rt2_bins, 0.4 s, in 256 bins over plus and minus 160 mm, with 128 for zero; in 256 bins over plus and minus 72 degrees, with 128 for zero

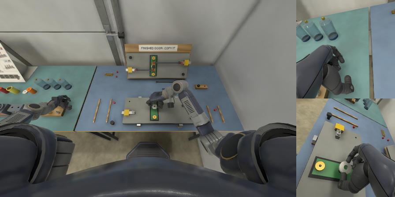R 386 -41 76, -17 3 -99, 25 97 -2, 16, tips 17 25 107, 17 67 108, 7 45 63, -10 43 56, -22 42 51. L 431 563 32, 16 -29 -94, -88 -48 0, 22, tips 16 -21 107, 17 -73 108, 7 -43 74, -10 -40 66, -22 -39 60. Base. Head 0 60. Camera 99 2 692, 50 0 -87, 0 -100 0

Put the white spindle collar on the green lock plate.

0 127 127 119 125 128 128 252 128 128 128 128 128 128 128 128 128 128 128 128 128 128 128 128 128 128 128 128 128 196 128 128 128 128 128 128 128 128 128 128 128 128 128 128 128 128 128 128 128 128
